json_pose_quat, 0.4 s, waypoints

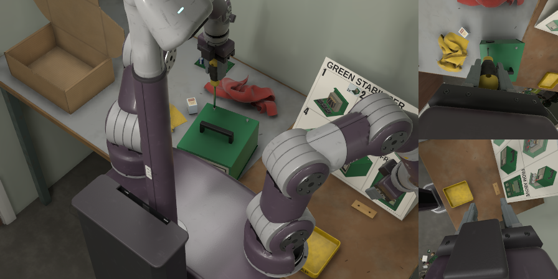R 428 -250 1099, 27 42 -87, 96 -19 21, 54. L 496 315 1091, 1 1 -100, 0 -100 -1, 33. Base. Camera -528 -502 2313, 50 41 -76, 63 -77 0
{"right": {"position": [0.428, -0.250, 1.099], "rotation": [0.073, -0.729, -0.633, -0.248], "gripper": 0.054}, "left": {"position": [0.496, 0.315, 1.091], "rotation": [0.007, -1.000, -0.002, -0.005], "gripper": 0.033}, "base": [0.000, 0.000, 0.000]}

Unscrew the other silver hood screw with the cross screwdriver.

{"left": {"position": [0.496, 0.315, 1.096], "rotation": [0.004, -1.000, 0.018, -0.004], "gripper": 0.000}}
